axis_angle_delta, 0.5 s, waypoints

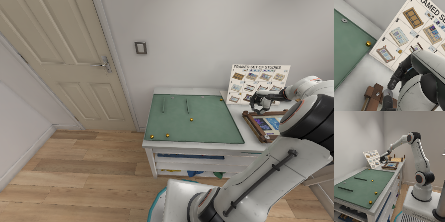R 631 -330 86, -1 1 -100, 99 10 -1, 7, tips 24 45 155, 26 83 157, 9 63 91, -15 59 81, -31 59 74. Base. Camera 22 167 609, 70 10 -71, 15 -99 0

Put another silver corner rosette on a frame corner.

position: 0.2 0.6 -1.2; rotation: -0.98 -0.14 -0.14 0.6; gripper: 0.0; thumb: 0.1 0.5 -0.2; index: 0.1 -0.5 -0.2; middle: 0.0 0.0 0.0; ring: 0.0 0.0 0.0; little: 0.1 0.0 0.0
base: 0.0 0.0 0.0
